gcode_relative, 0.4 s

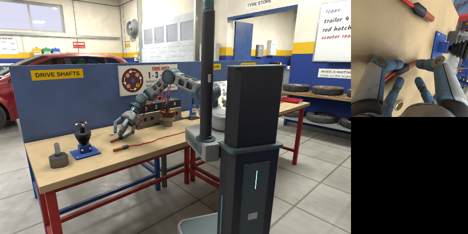R 441 529 44, -35 59 -73, 34 81 49, 46, tips 0 -32 157, 33 0 158, 0 32 157, -32 0 157. Base. Camera -920 536 500, 93 -25 -26, -27 -96 -1

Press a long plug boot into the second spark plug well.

G91 G1 X-0.2 Y-0.7 Z-10.8 A0.0 B0.0 C0.0 S34.3
M100 (thumb) 0.0 6.8 0.1
M100 (index) -6.9 0.0 0.0
M100 (middle) 0.0 -5.3 0.1
M100 (ring) 6.9 0.0 0.1
